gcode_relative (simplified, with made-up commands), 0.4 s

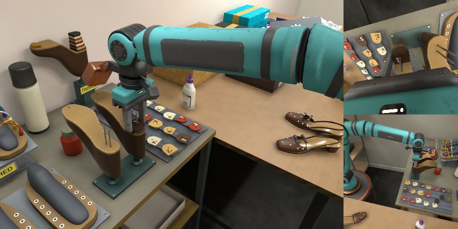R 787 -151 167, 0 0 -100, 29 96 0, 45. Base. Camera 489 389 622, 27 -77 -57, -93 -35 3

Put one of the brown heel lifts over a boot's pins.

G91 G1 X0.2 Y0.0 Z-3.1 A0.0 B0.0 C0.0 S36.0
